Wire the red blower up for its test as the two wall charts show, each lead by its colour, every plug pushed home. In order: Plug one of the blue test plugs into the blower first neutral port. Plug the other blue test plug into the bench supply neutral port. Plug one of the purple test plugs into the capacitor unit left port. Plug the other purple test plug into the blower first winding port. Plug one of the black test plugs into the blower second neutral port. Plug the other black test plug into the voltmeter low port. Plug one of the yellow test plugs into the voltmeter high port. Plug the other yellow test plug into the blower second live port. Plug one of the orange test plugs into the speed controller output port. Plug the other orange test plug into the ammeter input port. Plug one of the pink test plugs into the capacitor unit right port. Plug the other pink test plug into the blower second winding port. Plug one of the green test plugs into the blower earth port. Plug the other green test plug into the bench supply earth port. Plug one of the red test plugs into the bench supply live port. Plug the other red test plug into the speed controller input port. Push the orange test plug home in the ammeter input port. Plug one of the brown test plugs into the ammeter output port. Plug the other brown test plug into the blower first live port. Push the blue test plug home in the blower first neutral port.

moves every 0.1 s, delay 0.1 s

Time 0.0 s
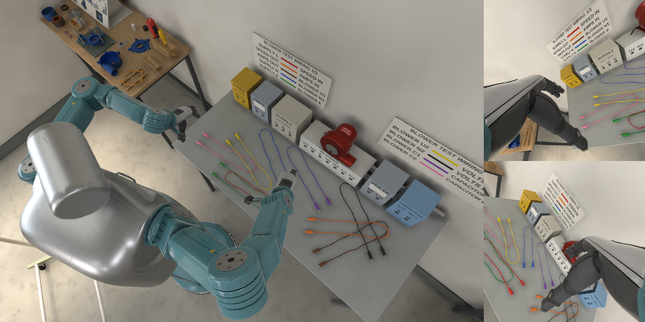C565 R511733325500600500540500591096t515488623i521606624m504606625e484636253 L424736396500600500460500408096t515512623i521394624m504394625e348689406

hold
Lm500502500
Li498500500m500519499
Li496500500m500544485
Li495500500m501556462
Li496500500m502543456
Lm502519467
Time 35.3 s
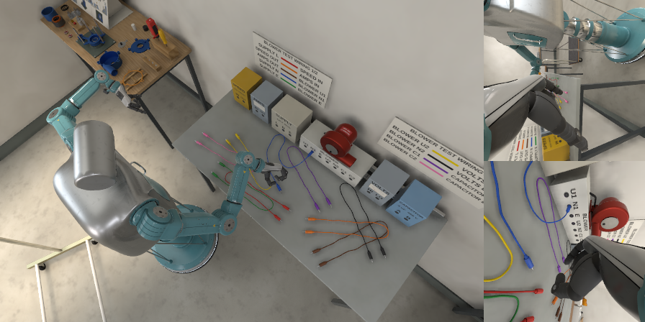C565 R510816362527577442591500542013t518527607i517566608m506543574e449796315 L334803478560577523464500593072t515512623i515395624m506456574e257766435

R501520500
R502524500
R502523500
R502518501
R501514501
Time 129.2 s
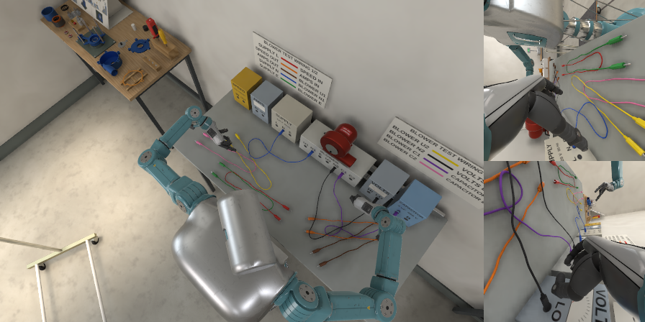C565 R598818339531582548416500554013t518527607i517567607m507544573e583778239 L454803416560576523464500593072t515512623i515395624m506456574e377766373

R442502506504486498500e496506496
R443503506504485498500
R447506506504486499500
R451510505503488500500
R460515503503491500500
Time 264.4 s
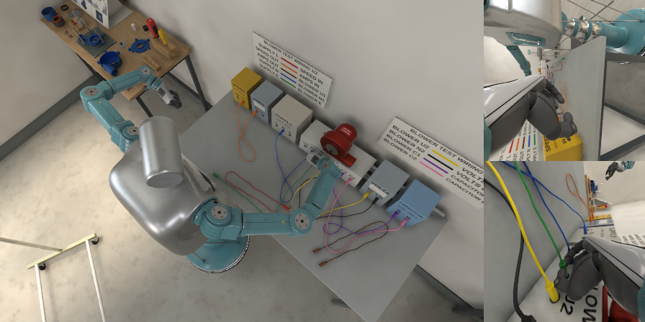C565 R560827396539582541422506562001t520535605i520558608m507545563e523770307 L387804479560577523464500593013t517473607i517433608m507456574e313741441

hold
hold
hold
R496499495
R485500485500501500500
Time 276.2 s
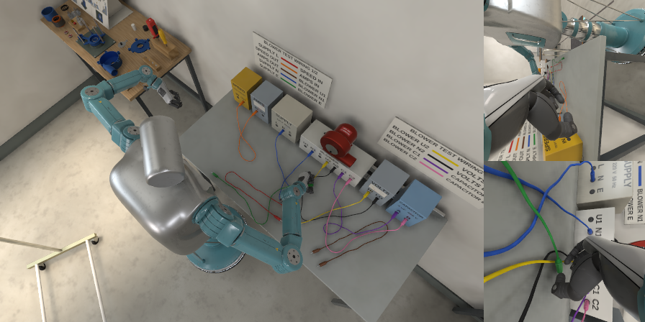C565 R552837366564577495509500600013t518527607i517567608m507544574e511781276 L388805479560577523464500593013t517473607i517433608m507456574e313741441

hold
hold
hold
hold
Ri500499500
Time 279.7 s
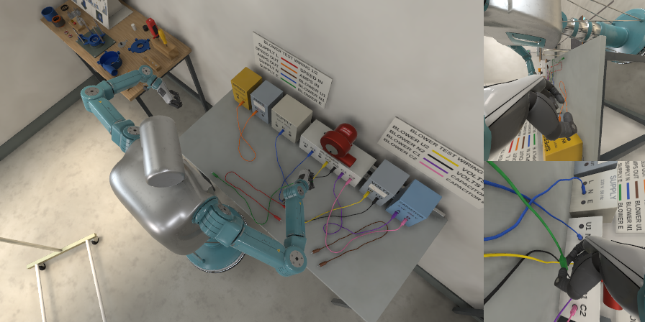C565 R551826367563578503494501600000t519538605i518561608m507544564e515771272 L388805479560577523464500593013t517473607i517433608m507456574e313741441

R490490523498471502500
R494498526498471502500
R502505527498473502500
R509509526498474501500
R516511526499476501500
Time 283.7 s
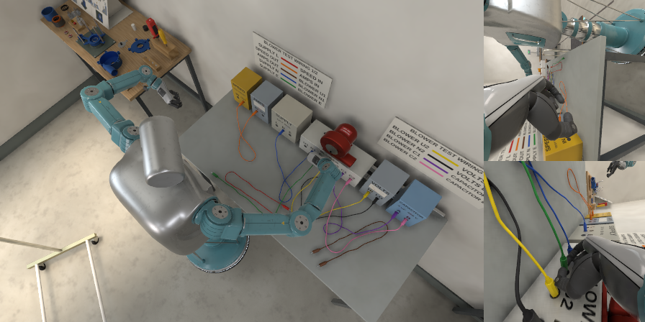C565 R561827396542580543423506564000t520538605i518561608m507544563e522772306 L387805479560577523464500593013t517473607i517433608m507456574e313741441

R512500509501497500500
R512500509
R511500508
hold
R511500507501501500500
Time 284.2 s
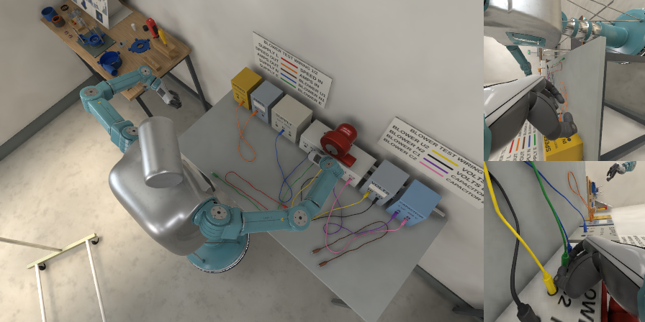C565 R562826398539581544421506560000t522539603i519560605m507544563e522772311 L387804479560576523464500593013t517473607i517433608m507456574e313741441

Ri503485494m500501499
hold
hold
R505501503500501500500t498507497i501492497
R500500499t500500501i500499500m500499500
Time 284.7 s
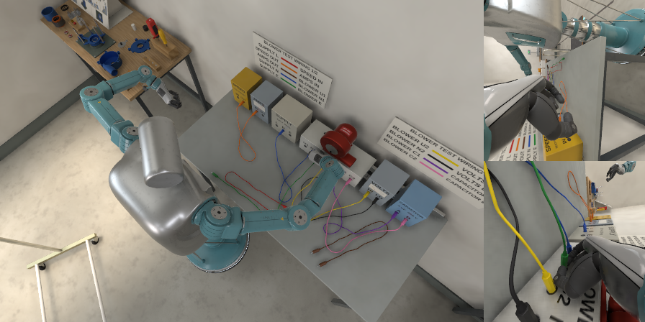C565 R563826398539581544420506560000t522539603i518560605m507545562e522772311 L387804479560576523464500593013t517473607i517433608m507456574e313741441

R493501493500503500500t500499500i500501500e502498479
R486502488501506499500t500499500e501497467
R481503484502508499500t501499499i500501499
R483502485502507500500i500500499
R489501491501504500500
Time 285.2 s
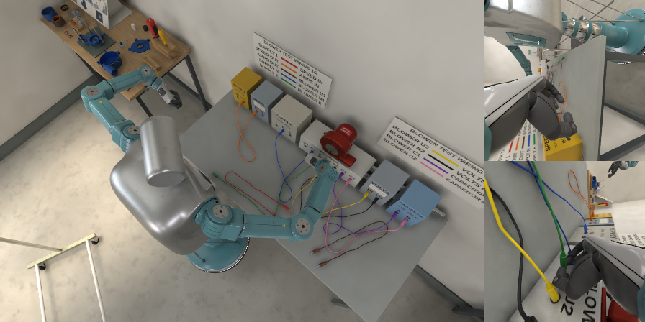C565 R557827393545579542426506567002t523536604i518562605m507544563e523771297 L388804479560577523464500593013t517473607i517433608m507456574e313741441

Rt500499500m500500501
Rt497496501i500500501m500499506
Rt496495502i500501502m500499508
Rm500500508
Rt497497502m500500506
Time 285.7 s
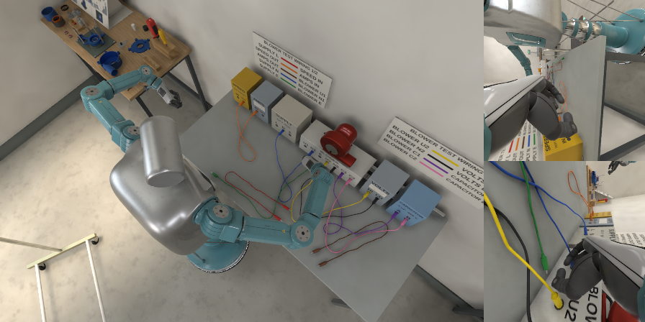C565 R555827391546579541428506569005t520532605i518563606m507543569e522770295 L388805479560577523464500593013t517473607i517433608m507456574e313741441

Ri499501501
Rm500500502
hold
R500501500502505500500t500497500i500503500m500501501
R500502500504513501500
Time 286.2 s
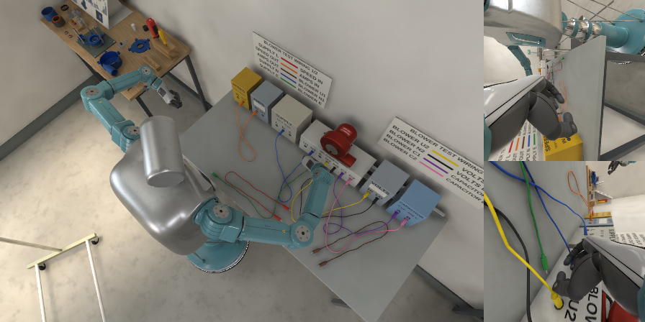C565 R556827391546579541428505569008t518530606i518564608m507543573e522770295 L388805479560577523464500593013t517473607i517433608m507456574e313741441

R498503499505516501500
R495505499504513500500
R495505500503507500500
R496503500
Rt499500500
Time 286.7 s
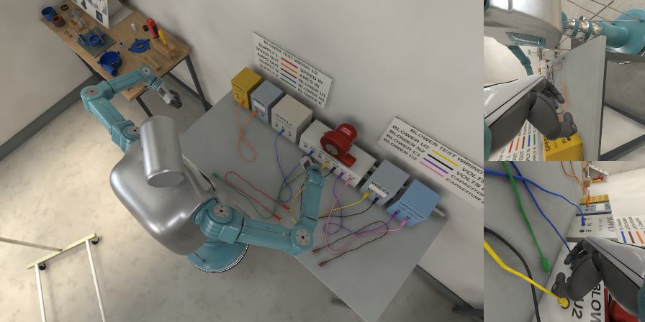C565 R554828391553577537444499583012t518528606i518566607m507544574e522770290 L388805479560577523464500593013t517473607i517433608m507456574e313741441

hold
Ri500501501
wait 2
R500509501
R500518501500501499500
R499523501
R500525500498501499500i500501500
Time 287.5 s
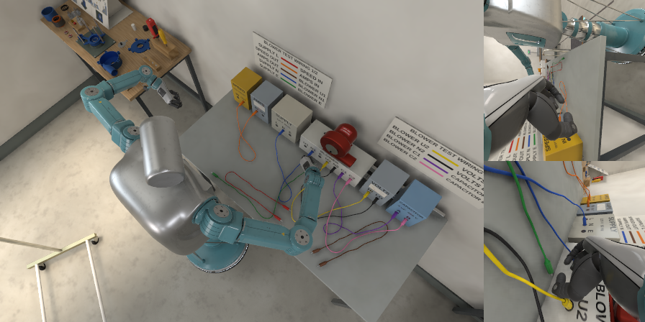C565 R554831391553576537444499583012t517528606i517566608m507544574e521772291 L388805479560577523464500593013t517473607i517433608m507456574e313741441

R500523499
R501516501
R501507501
hold
Rt501499500
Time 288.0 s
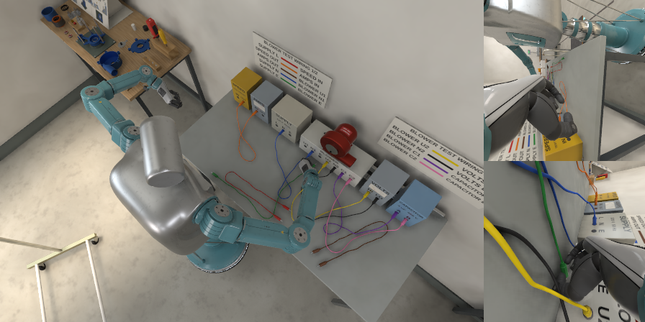C565 R554839391554576536445500583012t517528606i517567607m507544574e520775293 L388805479560577523464500593013t517473607i517433608m507456574e313741441

hold
Ri500500501
Rt501504501i501496501
hold
Ri500495500
Rt500503500i500495500
Ri500495500
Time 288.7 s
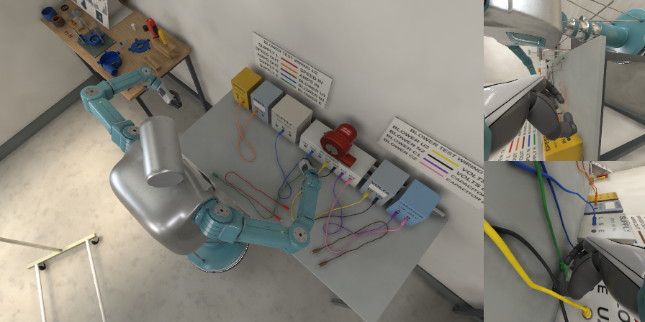C565 R554839391554576536445500583008t517531607i518564608m507544574e520775293 L388805479560577523464500593013t517473607i517433608m507456574e313741441

Ri500495500
Rt501502500i501495500
Rt501503500i501495500
Rt500501500i500499500
Rt501505497i501494497m500500499
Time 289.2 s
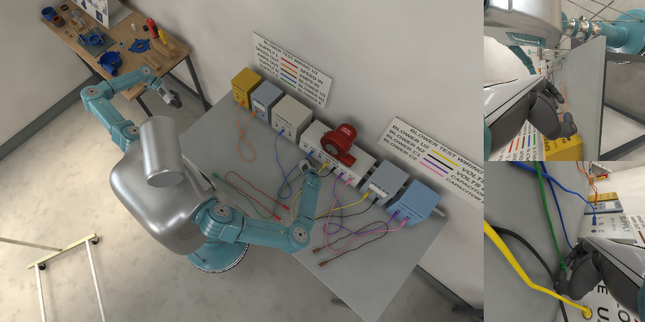C565 R554839391554576536445500583003t517533607i518559608m507544574e520775293 L388805479560577523464500593013t517473607i517433608m507456574e313741441

Rt501512493i502487493m500500497
Rt503517490i504483490
R499499497m500500497
R497491494m500500497
R493480491500499500500t502517490i504483489m500500497e504484486
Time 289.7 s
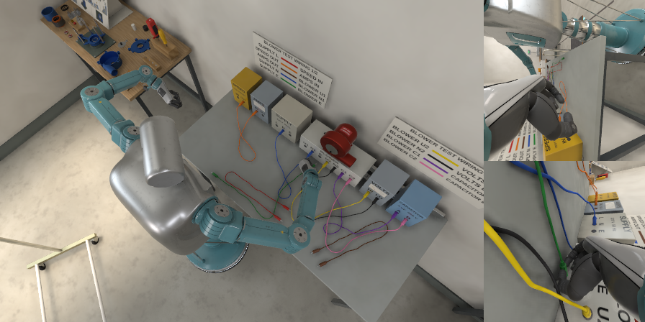C565 R553839391554577535445501583002t518534606i518558608m507544571e520774292 L388805479560577523464500593013t517473607i517433608m507456574e313741441

R489470489499496501500t501514492i503486492m500500497
R485465485498492501500t500510495i502490495m500500497
R481463480496488501500m500500497
R488475486495486501500t500512493i502488493m500500497
R505497502495487502500t501514492i503487492m500500497
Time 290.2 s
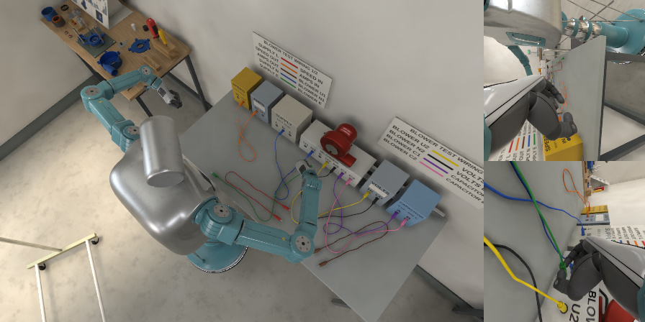C565 R547823383549578539435504576002t519534607i518558608m507544566e522764282 L388805479560577523464500593013t517473607i517433608m507456574e313741441

R517512516497489502500t501516491i503485491
R520514520498493501500t501517490i503484490m500501498
R518509518499497500500t502518489i504483489
R515504514t501514492i502486492
R510501510t501512493i502488493
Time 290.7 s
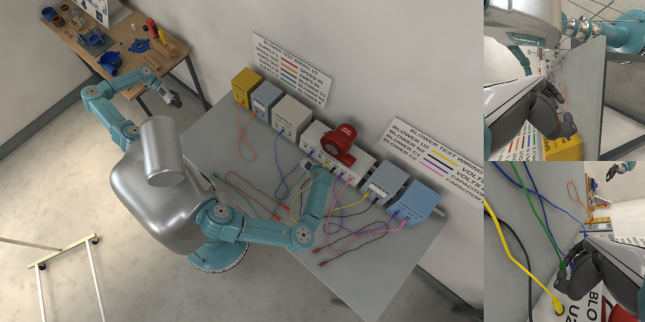C565 R554827391542581541425505565002t518534607i519558608m507545563e523770297 L388805479560577523464500593013t517473607i517433608m507456574e313741441

Rt500508495i501491495m500500499
R501500501t500508496
Rt502507497
hold
hold
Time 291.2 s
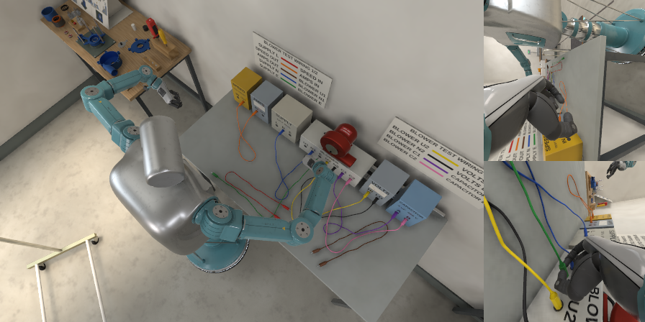C565 R556827392542581541425505566002t518534607i518557608m507545562e523770298 L388805479560577523464500593013t517473607i517433608m507456574e313741441

hold
hold
R502500500498498501500
R504500501497496503500
R505499504
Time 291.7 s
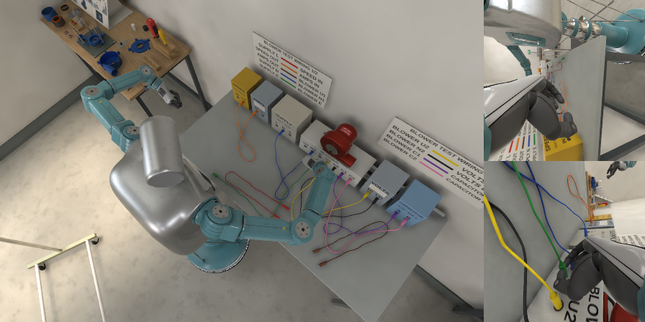C565 R556827392541581541424506565003t518534607i518557608m507545562e523770299 L388805479560577523464500593013t517473607i517433608m507456574e313741441

R505500506
R506500506500499500500
R506500505
Rt501510495m500500501
R503500502500500500500t500512494i502490494
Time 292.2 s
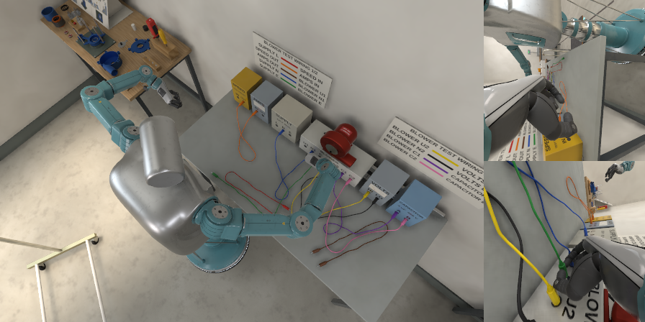C565 R558827395538583541422505562002t519534607i518557608m507545562e523770305 L388805479560577523464500593013t517473607i517433608m507456574e313741441

Rt500513493i502488493
Rt501515492i503487492
Rt500517491i503485491
Rt501518489i504484489
hold
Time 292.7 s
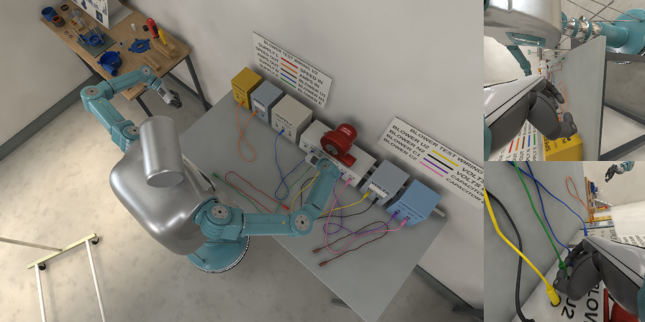C565 R558827395538583541422505562002t520534607i518557608m507545563e523770306 L388805479560577523464500593013t517473607i517433608m507456574e313741441

hold
hold
R506499503500496500500
R509499505499493500500
R511499508500495500500
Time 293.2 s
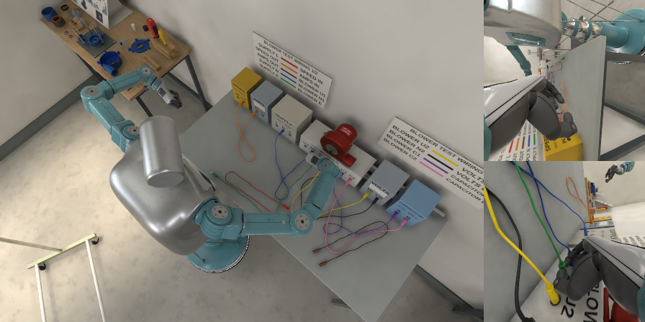C565 R559827395536583541420505560002t520534607i518557608m507545563e523770307 L388805479560577523464500593013t517473607i517433608m507456574e313741441

R512499508
R510499506501500499500
R508499504
R507499503
hold
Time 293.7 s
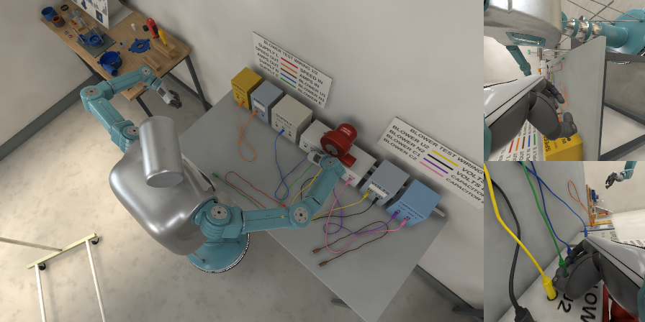C565 R560827397534584543417506555001t523535606i518558607m507545563e522770313 L387804479560576523464500593013t517473607i517433608m507456574e313741441

hold
R503500501500500500500t498509496i502491496
R500500499t499500500i500499500
R499501499t500499500i500501500
Rt500498500i499502500
Rt501498500i500502500
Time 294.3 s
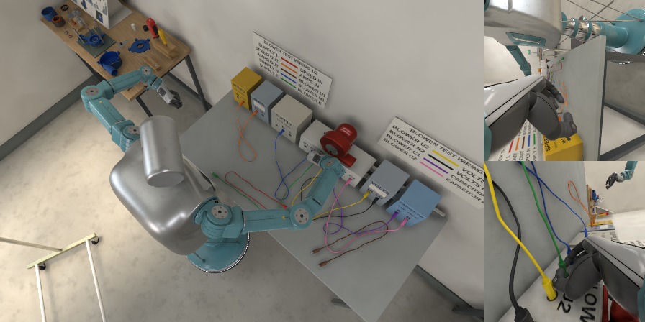C565 R560827397534584543417506555002t523534606i518558608m507545563e522770312 L388805479560577523464500593013t517473607i517433608m507456574e313741441

R500500499t501496501i500503500
R497493496t498493500i499508500m500499504
R492486492t496492500i499509500m500499506e505491481
R483480489500499500500t494493500i499506500m500500506
R472479489500497500500t497498500i500501500m499500506
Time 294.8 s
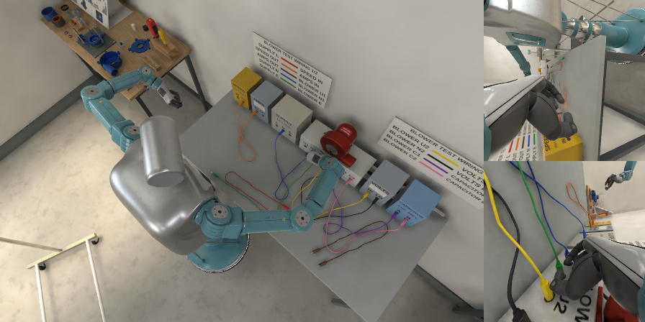C565 R558824396535584543417506555011t521528606i518566608m507544566e523769308 L388805480560577523464500593013t517473607i517433608m507456574e313741441

R457486492501493500500t498501500m499500505
R446494495501488501500m500499504
R441498497502484501500m500500503
R440500498502481501500
R440501499502479501500m500500501
